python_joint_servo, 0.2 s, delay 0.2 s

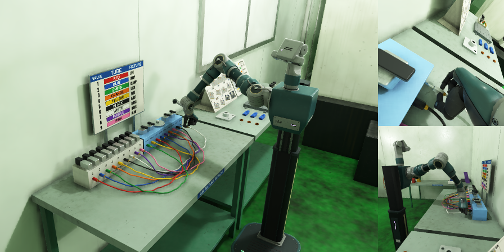R joints 56 126 -114 97 -97 58 -21, -39 -654 41, 15 -14 -98, -99 0 -16, 2, tips 18 34 106, 18 58 108, 7 45 63, -10 43 56, -22 42 51. Torso joints 748. Base. Camera 1697 375 979, -79 -46 -42, -52 85 4
arm.servo_j([0.981, 2.198, -1.990, 1.693, -1.694, 1.018, -0.371])
arm.gripper.move(0.002)
arm.move_thumb(0.018, 0.034, 0.106)
arm.move_index(0.018, 0.058, 0.108)
arm.move_middle(0.007, 0.045, 0.063)
arm.move_ring(-0.010, 0.043, 0.056)
arm.move_little(-0.022, 0.042, 0.051)
torso.move(0.748)
base.move(0.000, 0.000, 0.000)

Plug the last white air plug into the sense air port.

arm.servo_j([1.004, 2.194, -1.992, 1.665, -1.690, 1.031, -0.395])
arm.gripper.move(0.000)
arm.move_thumb(0.020, 0.050, 0.097)
arm.move_index(0.022, 0.042, 0.097)
arm.move_middle(0.007, 0.044, 0.063)
arm.move_ring(-0.010, 0.043, 0.055)
arm.move_little(-0.021, 0.041, 0.052)
